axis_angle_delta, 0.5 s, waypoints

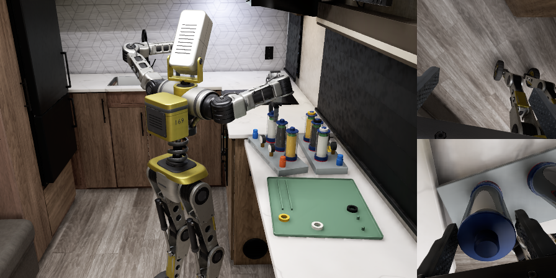R 547 -79 172, 0 0 -100, -54 -84 0, 68. L 359 395 295, 0 0 -100, 0 -100 0, 110. Base. Camera -1020 -1314 862, 62 69 -38, 74 -67 -1

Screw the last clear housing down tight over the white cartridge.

right position: 0.0 0.0 0.0; rotation: 0.00 0.00 1.00 63.5
